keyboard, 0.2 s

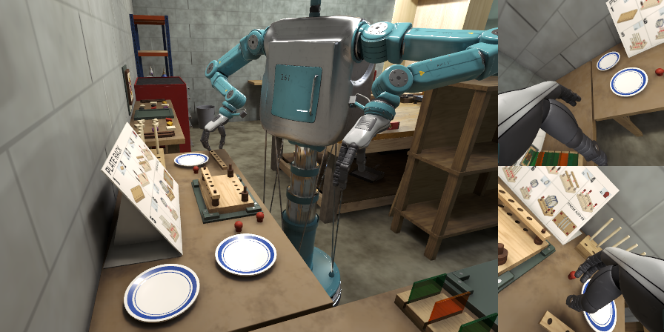R -141 404 1153, 1 100 -3, -92 0 -38, 35, tips 15 22 124, 24 72 125, 6 72 125. L 239 274 601, 0 100 0, 69 0 72, 96, tips 15 12 123, 21 -106 124, 4 -106 125. Base. Camera 516, 0 39 92, 100 -1 0

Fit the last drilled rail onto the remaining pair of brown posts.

R> d4 f8 w43 x1
